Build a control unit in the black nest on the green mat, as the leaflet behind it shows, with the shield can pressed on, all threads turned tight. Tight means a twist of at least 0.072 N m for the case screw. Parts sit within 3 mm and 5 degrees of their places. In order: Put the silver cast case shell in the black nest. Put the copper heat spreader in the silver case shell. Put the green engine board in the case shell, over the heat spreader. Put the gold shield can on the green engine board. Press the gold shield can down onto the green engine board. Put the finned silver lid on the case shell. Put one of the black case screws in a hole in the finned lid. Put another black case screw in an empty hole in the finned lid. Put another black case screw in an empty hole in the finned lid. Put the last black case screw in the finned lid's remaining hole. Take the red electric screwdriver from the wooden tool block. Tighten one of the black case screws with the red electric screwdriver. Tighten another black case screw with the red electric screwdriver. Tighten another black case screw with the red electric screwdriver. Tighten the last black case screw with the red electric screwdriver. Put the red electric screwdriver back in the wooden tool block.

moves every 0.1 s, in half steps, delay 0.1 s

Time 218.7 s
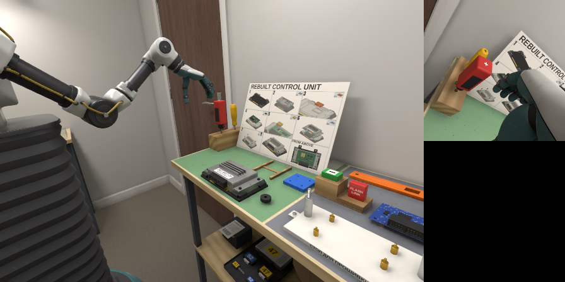C519 R484525465510599497589492544084t515497624i521597625m504596625r487597621l473595607e403523419

done
